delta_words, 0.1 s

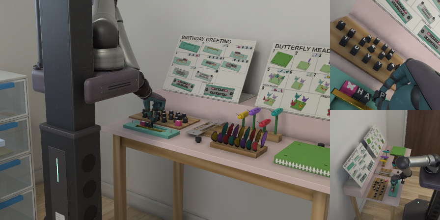R -39 531 1786, 9 99 12, 61 -15 78, 3, tips 15 33 124, 16 57 126, 7 45 63, -10 42 56, -22 41 51. Base. Camera 589, 0 27 96, 100 -2 0

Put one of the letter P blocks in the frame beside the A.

R down 3 tipaway 0 close 3t502511497i502489496m500500500r500499501l501499501 B500500500
